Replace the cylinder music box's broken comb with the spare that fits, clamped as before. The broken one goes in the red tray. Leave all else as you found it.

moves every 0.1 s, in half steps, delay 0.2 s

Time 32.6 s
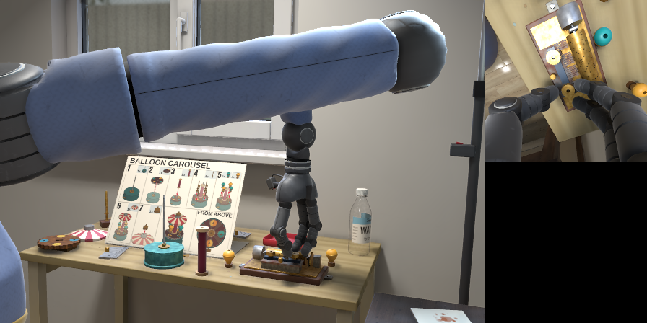C508 R532597561500600500577500564021t500477677i515521678m485521678e558489458

Rt500504500i500495500e496486502
R498498499500498500500t500499500i500495500m500496500e495482504
Rt500499500i500500499m500495500e495484504
R498498499500498500500
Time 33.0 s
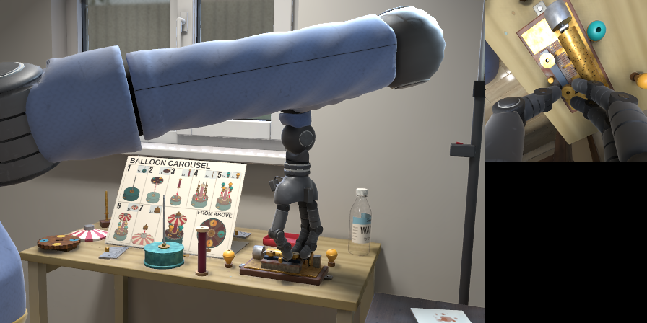C508 R532599561500600500581500558014t500481677i515518678m485518678e557487459

R497498498500490500500i500501499m500495500
R497496498501458498500t500502499i500498499m500499499
R498496499501426498500t500505498i500495499m500498499e498490499
R499496497500410500500t500507497i500494498m500497498
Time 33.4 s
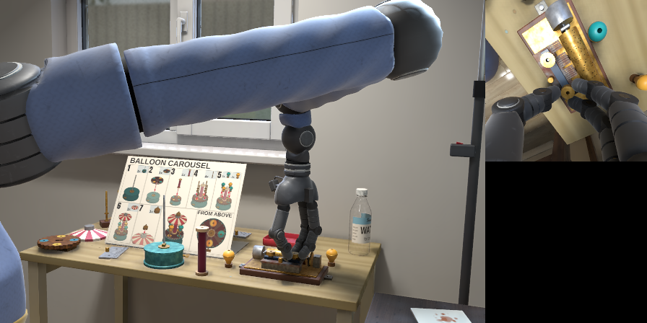C508 R532599561500600500579500562013t500480677i515518678m485513678e557484459

R498496499500406500500i500493498m500496498e496488502
R498496499501408498500t500507498i500493498m500495498
R498494499501406498500t500507498i500492498m500495498e496488502
R498496499500406500500
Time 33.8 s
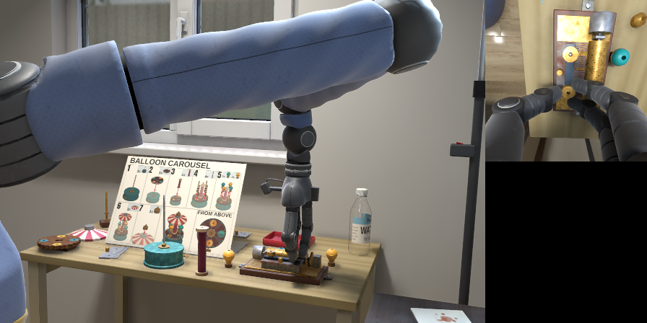C508 R532599560500600500527500596010t500483676i515517678m485512677e556481459

R498496499500410500500
R498496499501414498500i500492497m500494498
R498496499501412498500
R497496498499408497500
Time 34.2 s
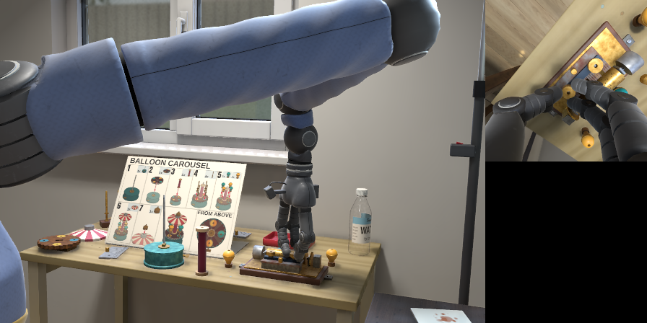C508 R533599561500600500457499590009t500483676i515517678m485512677e555479459

R497496498499406497500e494490508
R497496498500406500500e493484507
R497496498500406500500
R497496498501406498500e492484509
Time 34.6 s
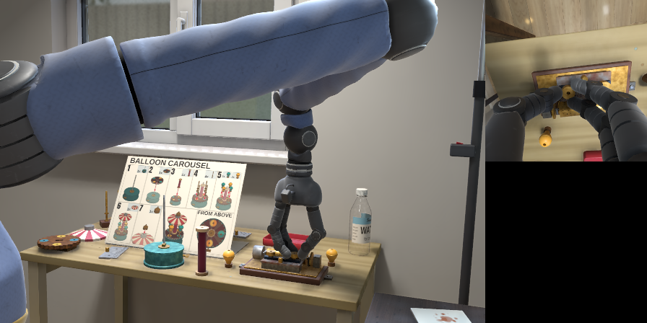C508 R533599561500600501409500541009t500483676i515516678m485512678e554476460

R497496498501406498500
R498496496499408497500
R499498497498406499500e489482512
R498498496500406500500
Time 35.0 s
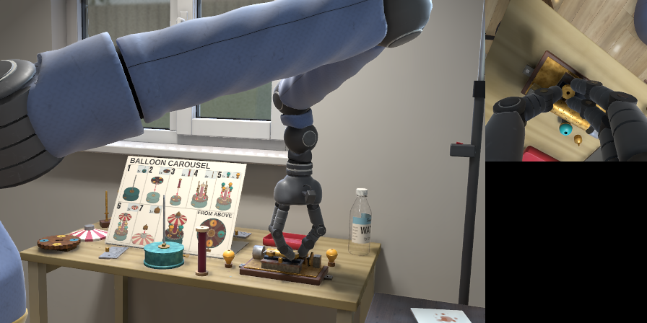C508 R533599562499600501404500471009t500483676i515516678m485512678e552472461

R498496496501406498500e489480509
R499496497501404498500
R499496497499402497500
R499498497499402497500e486478514
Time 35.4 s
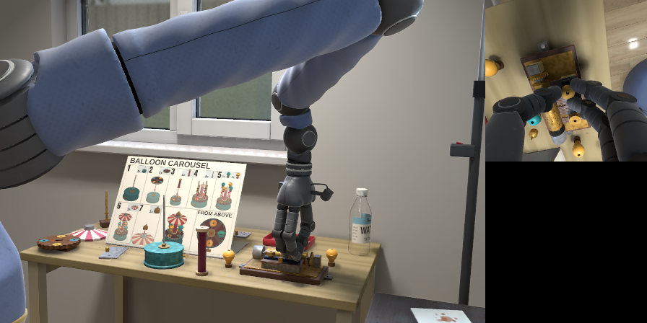C508 R532599562499600500448500415009t500482676i515515677m485512678e550467463

R499498497501402498500
R499496497500402500500e485476512
R499496497500402500500
R499496497501404498500
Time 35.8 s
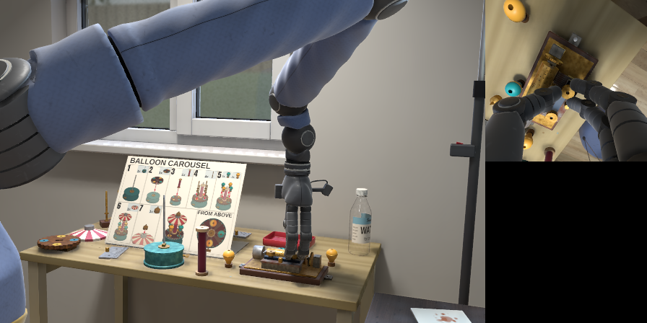C508 R532599562500600500520500402009t500482676i515515677m485512677e547462465

R499498497501406498500e484480513
R499496497501408498500
R499494497501406498500e495496504
R499496497501406498500t500509497m500497499e503506499
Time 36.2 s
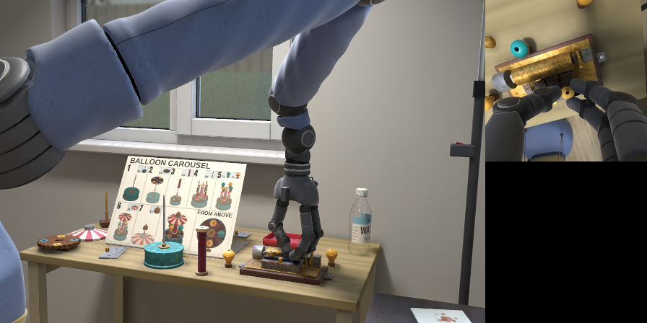C508 R532599561500600500576500435009t500482677i515515677m485511677e543456467

R499494497501406498500e504506501
R498494496501418498500e502504501
R498494499500454500500
R498494499
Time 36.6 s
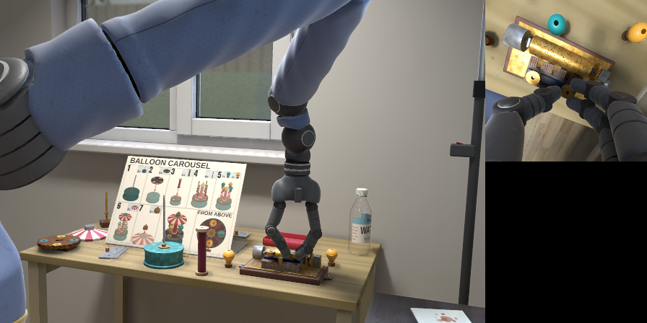C508 R532599561500600500599500510009t500482677i515515677m485511677e543454467

Rt500507497i500494498
R498494499501500498500
Rt500506498i500495499m500498499
hold
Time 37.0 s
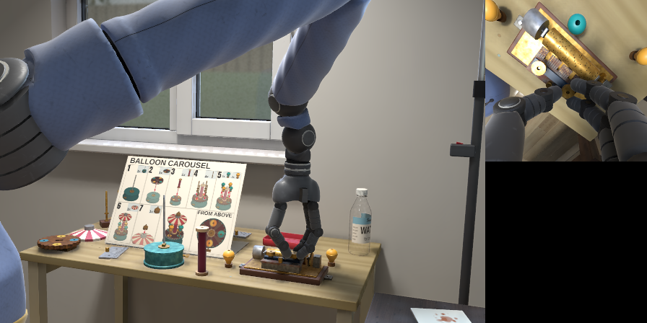C508 R532599561500600500595500530009t500482677i515516678m485511678e543454467

Rt500504499i500496499
R497496501t500501500i500499500m500499500e509518501
R497496501500502500500t500499500i500501500m500501500e513522499
R498492499t500498500i500502500m500502500e507514500
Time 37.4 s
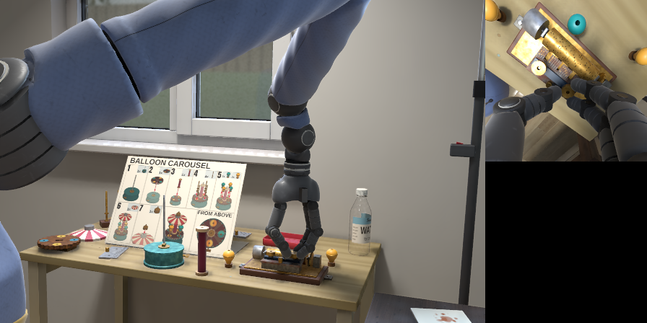C508 R532598561500600500595500530010t500482677i515516678m485512678e543454466

R498488499500514500500t500497499i500504499m500504499
R497490501500550500500t500496499i500504499m500504499
R497494501498582499500t500498500i500503500m500504500
R497498501499594502500t500499500m500506501
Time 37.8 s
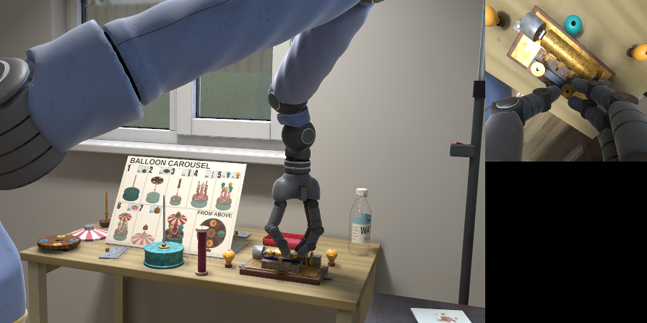C508 R532597561500600500598500520015t500479677i515519678m485514677e544456465

R499498502499598502500e516530498
R502498501500598500500
R498496503500598500500
R497498501500598500500e511528498
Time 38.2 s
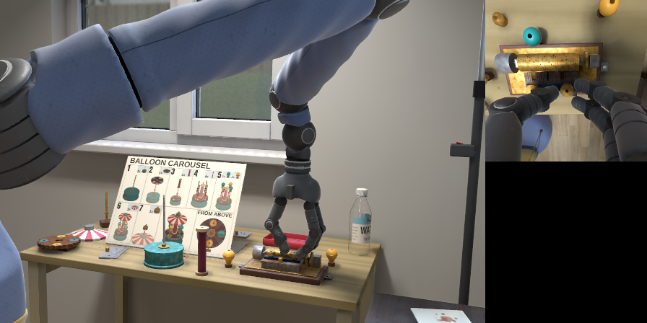C508 R532597561500600500587500450021t500477676i515521678m485520678e548462464

R500496500500598500500
R501496498499596502500
R500498500499594502500e510524499
R500498500498594499500
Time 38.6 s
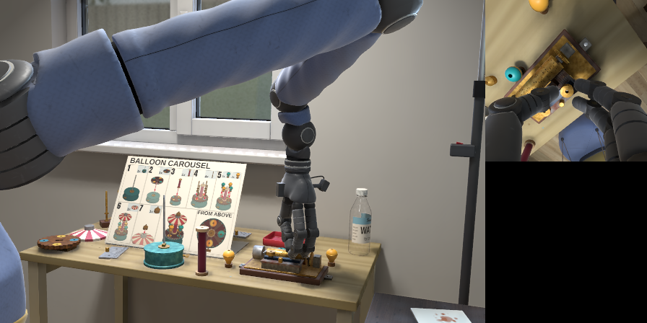C508 R532597562500600500538500407021t500478676i515521678m485521678e550467462

R500496500500594500500
R499496497500594500500e511524495
R499498497499594502500
R498498499499592502500e508522498
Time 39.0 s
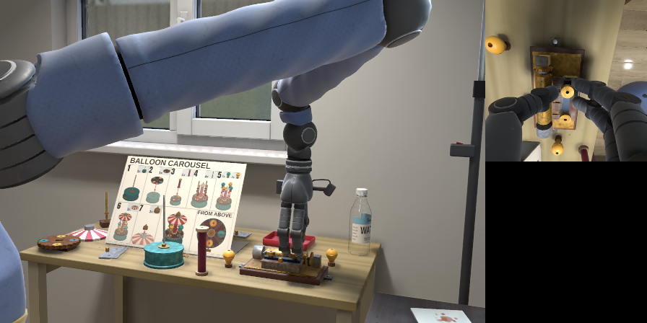C508 R533597562500600500458500409021t500478676i515521678m485521678e553472461

R499498497500594500500
R499494497500594500500
R498498496499594502500e507520497
R498498499500594500500
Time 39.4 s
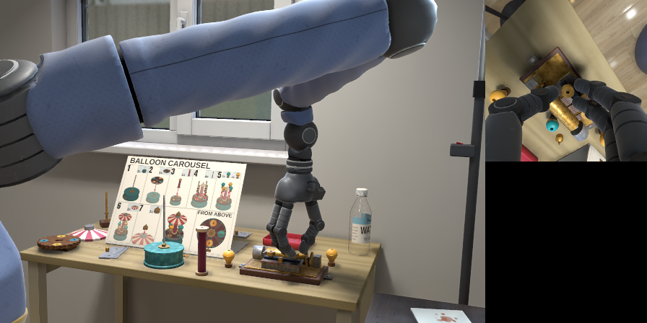C508 R533597562500600500413500451021t500478676i515521678m485521678e554476460

R498496499500592500500
R498496496499594502500e506520499
R498496496499594502500
R497496498500594500500e504518501
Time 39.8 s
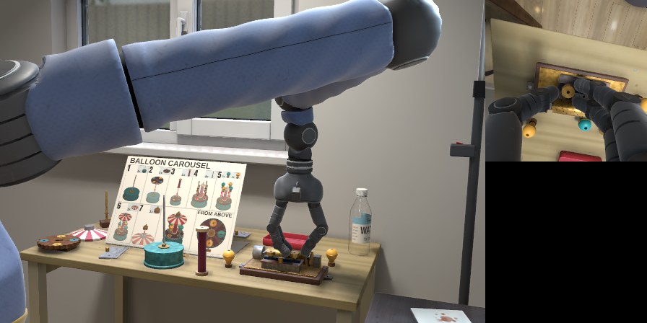C508 R533597561500600501405500530021t500478676i515521678m485521678e556481459

R495498497500594500500
R495498497499594502500e504518501
R496498499499592502500
R496496499500594500500e502516504
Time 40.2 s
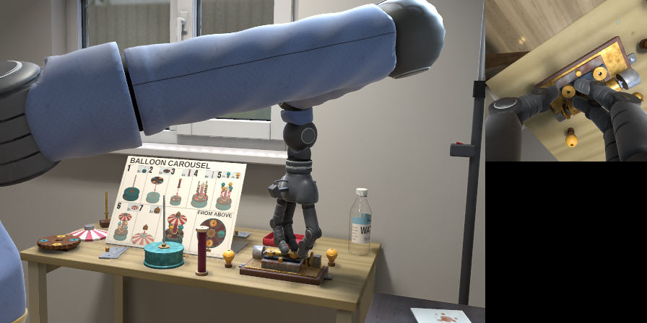C508 R533597560500600500449500586021t500478676i515521678m485521678e557484458

R497498498500594500500
R496496499500592500500e502516504
R496496499499594502500
R494496501499594502500e502516504
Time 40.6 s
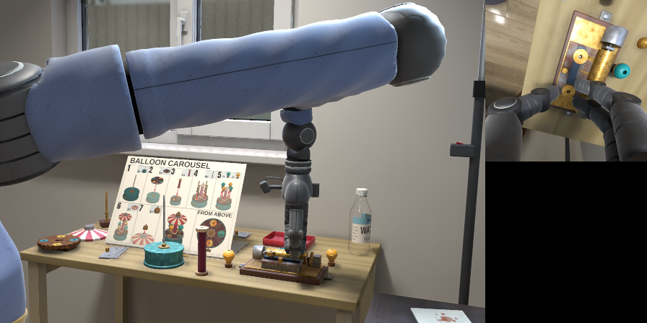C508 R532597560500600500518500598021t500478676i515521678m485521678e558487458

R497498501500594500500i500499500m500499500
R497500501500568500500t500502499i500498499m500498499e501508503
R497506501500528500500t500505499i500495499m500496499e499496502
R497506501t500504500i500495500m500495500e497492505
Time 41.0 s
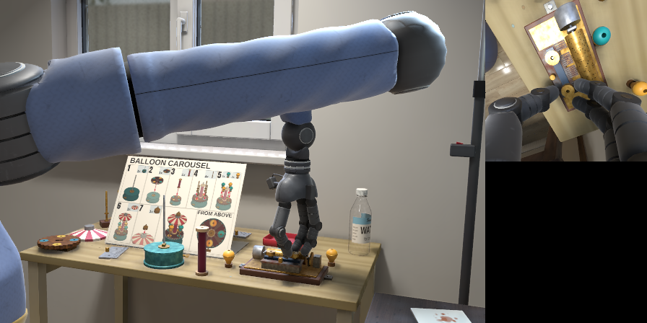C508 R532597561500600500577500563021t500478676i515521678m485521678e558490458

Rt500503501e497488501
R498496499500498500500t500498501i500500501m500497501e496484502
Ri500501500m500496500e496484502
R498496499500498500500m500495500
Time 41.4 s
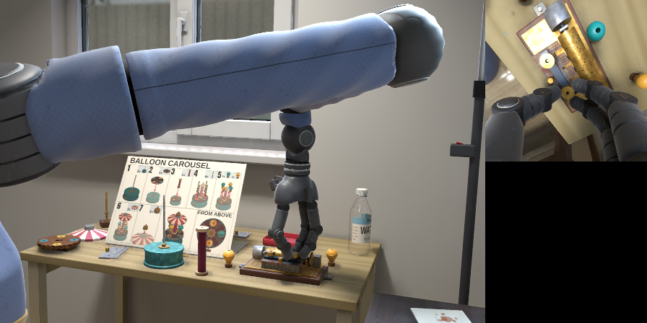C508 R532599561500600500581500558013t500481677i515517678m485516678e557487459

R497498498m500495500
R498498499501474498500t500502499i500498499m500499499
R498498499501434498500t500505498i500495498m500498498e498492499
R497496498500412500500t500508497i500493498m500496498
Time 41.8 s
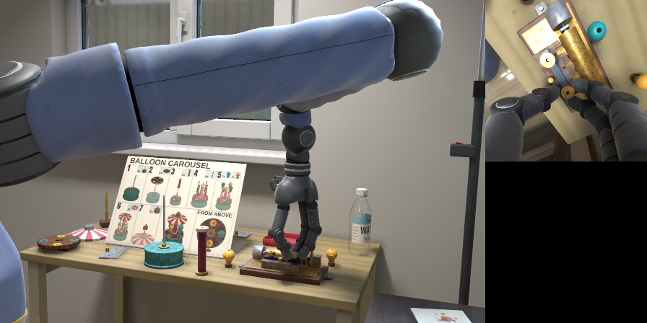C508 R532599561500600500579500562014t500479677i515518678m485513679e557485459

R498494499500408500500t500508497i500492498m500495498e497488501
R498496499501406498500m500494498
R498496499501406498500e496488502
R498496499500408500500
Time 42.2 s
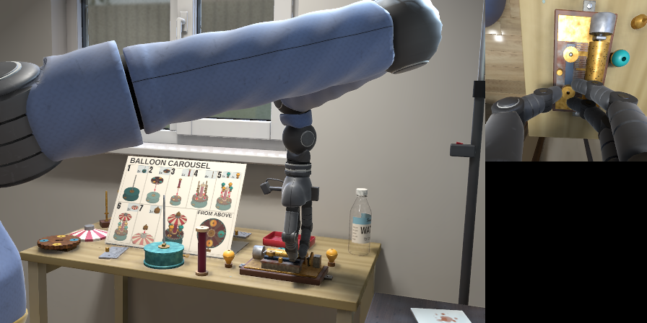C508 R532599561500600500525500597009t500482676i515517678m485512677e556482459

R498496499500410500500
R498496499501412498500t500506498
R497496498501410498500
R497496498498408499500
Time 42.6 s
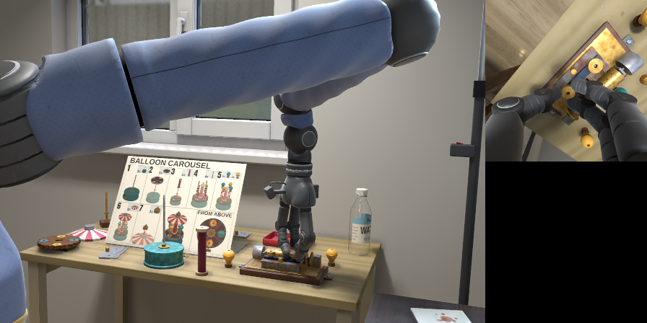C508 R533599561500600500456499590009t500483675i515516678m485512677e555479459

R498496499498406499500e494484506
R498496499501406498500
R498496499501406498500
R498496499500406500500e492484509
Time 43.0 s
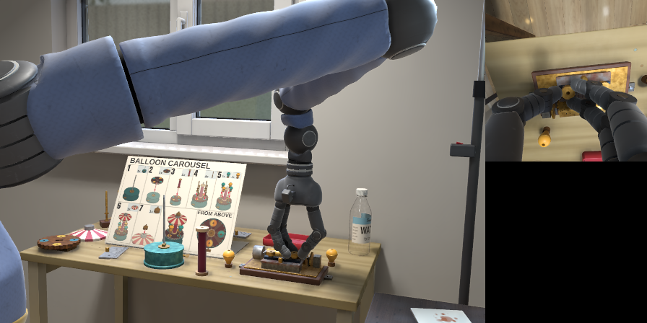C508 R533599561500600500408500540009t500482676i515516678m485512677e554477460

R498498499498406499500
R498496499499406497500
R498498499501406498500e492484509
R498498499501406498500
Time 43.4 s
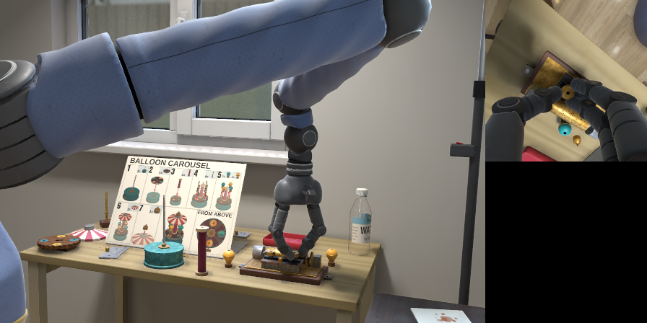C508 R533599562500600500405500469009t500482676i515516678m485512677e552472461

R498496496501406498500e489480509
R498498496500406500500
R498496499501404498500e487478513
R498498499501402498500
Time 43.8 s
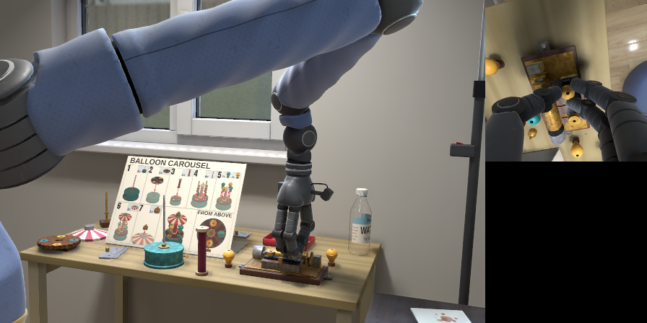C508 R532599562499600500449500414009t500482676i515516678m485512677e550468463

R498496496499402497500
R497496498499402497500e484478513
R497498498501400498500
R499496497500402500500e485476512
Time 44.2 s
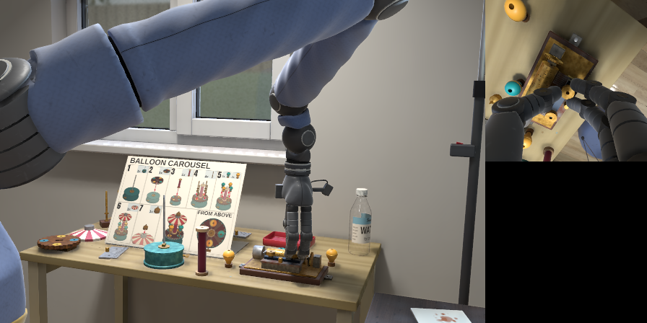C508 R532599562500600500522500402009t500482676i515515678m485511677e547462465

R499496497500404500500
R497496498501406498500
R498496496501408498500e493492503
R498494496501408498500e499502502
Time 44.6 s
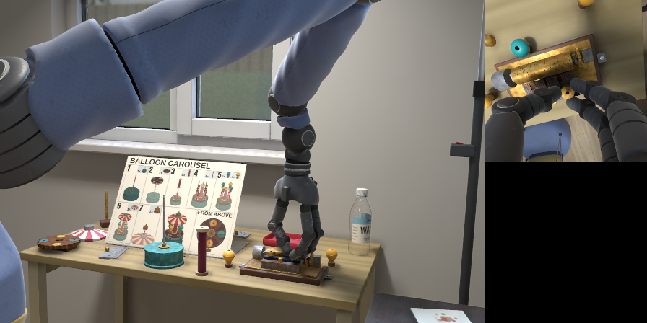C508 R532599561500600499583500444009t500482676i515515678m485511677e544456467

R497496498500406500500e503506499
R497494498500408500500e502504501
R498496499501438498500
R498496499
